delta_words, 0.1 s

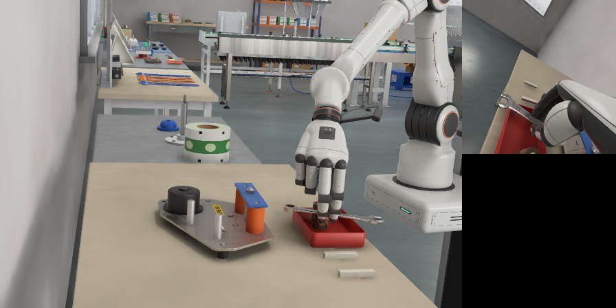R 235 429 1330, -1 100 -6, -16 -6 -98, 11, tips 21 49 176, 33 83 178, 9 82 178, -14 59 81, -31 59 73. Base. Camera 1347, 1 23 97, 100 -6 0

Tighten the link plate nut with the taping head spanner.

R left 6 up 23 tipaway 0 close 11t503529489i498486495m499487494r499502499l500500499 B500500500
